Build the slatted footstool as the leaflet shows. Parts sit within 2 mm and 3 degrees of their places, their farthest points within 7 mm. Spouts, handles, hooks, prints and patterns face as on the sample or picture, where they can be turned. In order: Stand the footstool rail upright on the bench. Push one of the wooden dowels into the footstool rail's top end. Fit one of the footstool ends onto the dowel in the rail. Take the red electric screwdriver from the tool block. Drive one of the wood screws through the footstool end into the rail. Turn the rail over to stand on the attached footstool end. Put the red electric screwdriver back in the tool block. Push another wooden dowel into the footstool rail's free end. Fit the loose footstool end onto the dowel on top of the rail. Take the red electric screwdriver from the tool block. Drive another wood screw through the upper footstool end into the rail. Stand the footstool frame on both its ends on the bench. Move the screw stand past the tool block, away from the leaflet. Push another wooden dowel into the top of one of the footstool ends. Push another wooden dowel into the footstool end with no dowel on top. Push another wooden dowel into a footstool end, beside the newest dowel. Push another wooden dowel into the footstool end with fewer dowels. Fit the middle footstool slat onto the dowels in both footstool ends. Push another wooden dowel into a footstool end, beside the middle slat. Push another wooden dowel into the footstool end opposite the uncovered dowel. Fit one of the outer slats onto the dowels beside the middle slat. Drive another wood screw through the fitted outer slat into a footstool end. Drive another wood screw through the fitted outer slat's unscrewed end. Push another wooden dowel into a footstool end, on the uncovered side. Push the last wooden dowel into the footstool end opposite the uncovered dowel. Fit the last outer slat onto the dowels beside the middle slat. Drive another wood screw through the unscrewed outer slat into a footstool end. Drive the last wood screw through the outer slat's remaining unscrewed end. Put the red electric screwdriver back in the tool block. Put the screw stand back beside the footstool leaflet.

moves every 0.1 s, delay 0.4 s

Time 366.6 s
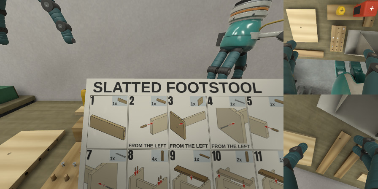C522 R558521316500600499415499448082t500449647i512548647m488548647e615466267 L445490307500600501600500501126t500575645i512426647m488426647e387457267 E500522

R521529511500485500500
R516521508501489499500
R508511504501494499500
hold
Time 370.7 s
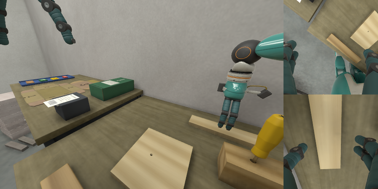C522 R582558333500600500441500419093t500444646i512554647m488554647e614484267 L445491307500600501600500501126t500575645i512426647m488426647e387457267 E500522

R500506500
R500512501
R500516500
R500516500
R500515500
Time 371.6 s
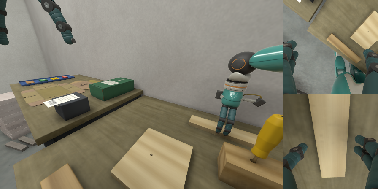C522 R583565335500600500441500419093t500444646i512554647m488554647e611489267 L445491307500600501600500501126t500575645i512426647m488426647e387457267 E500522

hold
hold
Rt500507500i500496500m500496500
Rt500515500i500488500m500488500
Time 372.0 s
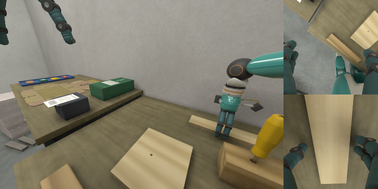C522 R583570335500600500441500419093t500444646i512554647m488554647e610491268 L445491307500600501600500501126t500575645i512426647m488426647e387457267 E500522

Ri500488500m500488500
Rt500508500i500488500m500488500
Ri500488500m500488500
Rt500497500i500501500m500501500
Rt500512499i500488499m500488499
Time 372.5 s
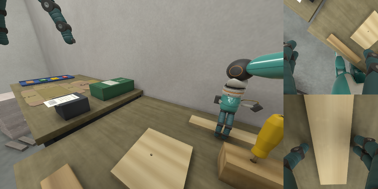C522 R582570335500600500441500419083t500450646i512551647m488551647e610491268 L445491307500600501600500501126t500575645i512426647m488426647e387457267 E500522

Rt500534491i500474494m500474494
Rt500548482i500461488m500461488
hold
Rt500551478i500456485m500456485
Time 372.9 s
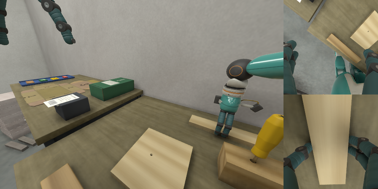C522 R582570335500600500441500419067t500455646i512540647m488540647e610491268 L445491307500600501600500501126t500575645i512426647m488426647e387457267 E500522

Rt500550478
hold
R500499500 L502501500t500496500i500504500m500504500
R500496500 L511505498500501500500t500488500i500512500m500512500e504497503
R500490500 L522510496t500488500i500512500m500512500e509492507
R500482499 L535514494500502500500t500490500i500511500m500511500e516489511
R500476497 L544518493500503500500t500493500i500511500m500511500e524495518
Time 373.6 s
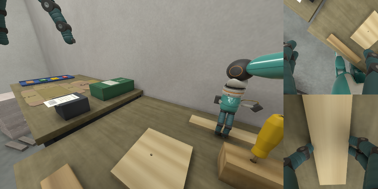C522 R583570335500600500441500419062t500459645i512539646m488539646e610491268 L445491307500600501600500501126t500575645i512426647m488426647e387457267 E500522

R501466494500500501500 L546518492500503500500t500494500i500511500m500511500
R500463488 L547522492499503500500t500494500i500511500m500511500
R500458487e515475491 L547519492500504499500t500494500i500511500m500511500
R500457485 L547519492500504499500t500493500i500511500m500511500
